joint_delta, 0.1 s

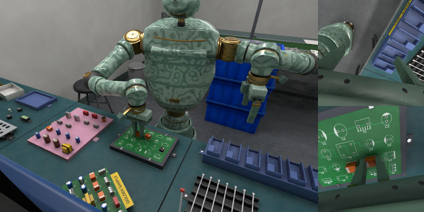R joints 71 29 -69 105 113 -128 128, 463 -112 26, 0 0 -100, -23 -97 0, 21. L joints 97 69 -72 122 145 -130 12, 405 311 171, -1 0 -100, 100 1 -1, 110. Torso joints 285. Base. Camera 1070 101 574, -82 -17 -54, -21 98 2

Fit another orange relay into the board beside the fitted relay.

R501499498496504499500515 L501500500500501500500500 B500500500
